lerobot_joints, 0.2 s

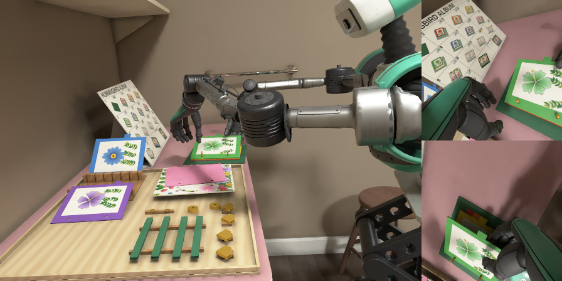R joints 93 71 -79 78 116 -69 92, 611 -338 55, 17 92 -36, 21 -39 -90, 18, tips 15 30 124, 21 63 125, 4 63 125, -12 62 122, -27 63 109. L joints 101 -1 -73 53 71 -61 26, 668 -149 99, -10 -18 -98, -86 50 -1, 31, tips 15 -24 125, 21 -70 125, 3 -70 125, -13 -71 121, -28 -72 109. Torso joints 131. Base. Camera 262 896 385, 31 -92 -26, -95 -30 -7
{"right_j1.pos": 93.4, "right_j2.pos": 70.7, "right_j3.pos": -79.5, "right_j4.pos": 78.4, "right_j5.pos": 115.6, "right_j6.pos": -68.8, "right_j7.pos": 91.5, "right_grip.pos": 18, "right_thumb_x.pos": 15.1, "right_thumb_y.pos": 30.5, "right_thumb_z.pos": 124.2, "right_index_x.pos": 21.4, "right_index_y.pos": 63.4, "right_index_z.pos": 125.1, "right_middle_x.pos": 4.4, "right_middle_y.pos": 62.6, "right_middle_z.pos": 125.0, "right_ring_x.pos": -12.4, "right_ring_y.pos": 62.0, "right_ring_z.pos": 121.5, "right_little_x.pos": -27.2, "right_little_y.pos": 63.3, "right_little_z.pos": 109.5, "left_j1.pos": 101.1, "left_j2.pos": -0.7, "left_j3.pos": -73.3, "left_j4.pos": 53.2, "left_j5.pos": 71.0, "left_j6.pos": -61.4, "left_j7.pos": 26.4, "left_grip.pos": 32, "left_thumb_x.pos": 15.2, "left_thumb_y.pos": -23.6, "left_thumb_z.pos": 124.9, "left_index_x.pos": 20.7, "left_index_y.pos": -69.5, "left_index_z.pos": 125.1, "left_middle_x.pos": 3.5, "left_middle_y.pos": -69.7, "left_middle_z.pos": 124.9, "left_ring_x.pos": -12.7, "left_ring_y.pos": -70.6, "left_ring_z.pos": 121.5, "left_little_x.pos": -27.8, "left_little_y.pos": -72.3, "left_little_z.pos": 109.3, "t1.pos": 130.8, "forward.pos": 0.0, "left.pos": 0.0, "turn_left.pos": 0.0}

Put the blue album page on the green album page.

{"right_j1.pos": 93.5, "right_j2.pos": 70.7, "right_j3.pos": -79.4, "right_j4.pos": 78.2, "right_j5.pos": 115.6, "right_j6.pos": -69.0, "right_j7.pos": 91.4, "right_grip.pos": 17, "right_thumb_x.pos": 15.2, "right_thumb_y.pos": 30.9, "right_thumb_z.pos": 124.2, "right_index_x.pos": 21.3, "right_index_y.pos": 63.1, "right_index_z.pos": 125.1, "right_middle_x.pos": 5.0, "right_middle_y.pos": 62.6, "right_middle_z.pos": 125.2, "right_ring_x.pos": -12.4, "right_ring_y.pos": 62.7, "right_ring_z.pos": 121.7, "right_little_x.pos": -27.2, "right_little_y.pos": 64.7, "right_little_z.pos": 109.6, "left_j1.pos": 101.1, "left_j2.pos": -0.7, "left_j3.pos": -73.3, "left_j4.pos": 53.2, "left_j5.pos": 71.0, "left_j6.pos": -61.4, "left_j7.pos": 26.4, "left_grip.pos": 32, "left_thumb_x.pos": 15.2, "left_thumb_y.pos": -23.7, "left_thumb_z.pos": 124.9, "left_index_x.pos": 20.7, "left_index_y.pos": -69.6, "left_index_z.pos": 125.1, "left_middle_x.pos": 3.4, "left_middle_y.pos": -69.3, "left_middle_z.pos": 125.3, "left_ring_x.pos": -12.6, "left_ring_y.pos": -70.0, "left_ring_z.pos": 121.5, "left_little_x.pos": -27.7, "left_little_y.pos": -72.5, "left_little_z.pos": 109.3, "t1.pos": 130.8, "forward.pos": 0.0, "left.pos": 0.1, "turn_left.pos": 0.0}
